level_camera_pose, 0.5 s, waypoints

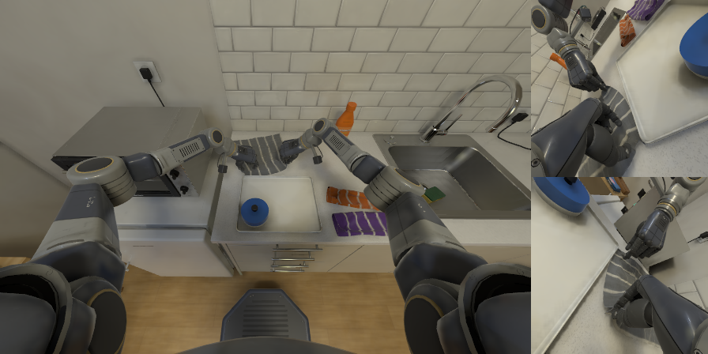R 99 595 557, 0 97 24, -100 0 1, 0, tips 15 41 125, 16 56 127, 7 45 63, -10 43 56, -22 42 51. L -76 592 517, -3 98 22, -99 0 -15, 21, tips 15 -22 124, 15 -72 125, 6 -44 74, -10 -40 66, -22 -39 60. Base. Head 0 52. Camera 1540, 0 79 62, 100 0 0
R525649389500597524400500501000t500500500i500500500m500500500r500500500l500500500 L481648379497598522401500485021t500500500i500500500m500500500r500500500l500500500 B500500500 E500500

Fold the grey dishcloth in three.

Rt500513496i503484494m500500501 L481648379497598522401500484020
